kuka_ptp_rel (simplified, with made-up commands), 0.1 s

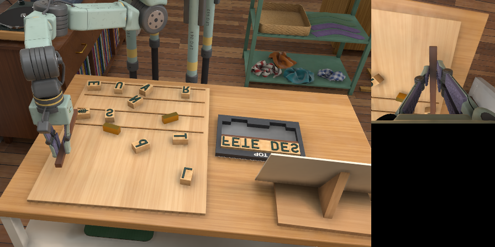R joints 35 102 -86 73 -80 98 17, 833 21 81, 0 0 -100, 37 -93 0, 15. Torso joints 618. Base. Camera 1369 521 728, -73 -23 -64, -33 94 3

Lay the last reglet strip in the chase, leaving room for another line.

PTP_REL {A1 -0.54, A2 0.22, A3 0.41, A4 2.87, A5 0.64, A6 0.13, A7 0.53}
GRIP(9.3)
